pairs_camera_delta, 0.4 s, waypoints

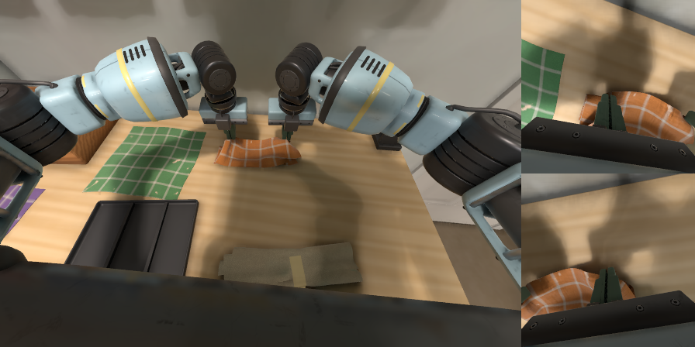R 76 -112 543, 2 41 91, 100 2 -2, 2. L -87 -115 544, 2 42 91, 100 2 -3, 2. Base. Head 5 55. Camera 431, 0 -57 -82

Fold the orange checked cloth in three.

R: position x=+0 y=-9 z=-38 rotation rx=+10.8 ry=-0.1 rz=+0.1 grip=-2 | L: position x=+0 y=-10 z=-37 rotation rx=+10.8 ry=+0.1 rz=-0.1 grip=-2 | base forward=+0 left=+0 turn_left=+0.0
